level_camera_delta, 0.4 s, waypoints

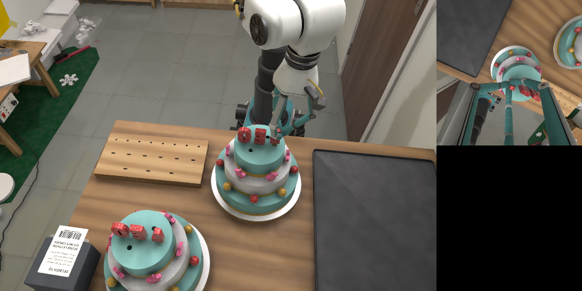R 120 580 478, -6 100 0, -98 -6 17, 3, tips 0 -3 198, 9 3 199, -10 4 199. Base. Camera 1638, -3 79 61, 100 4 0

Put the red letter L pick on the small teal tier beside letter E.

R500505501500500500497t500505498i492496497m508496497 B500500500
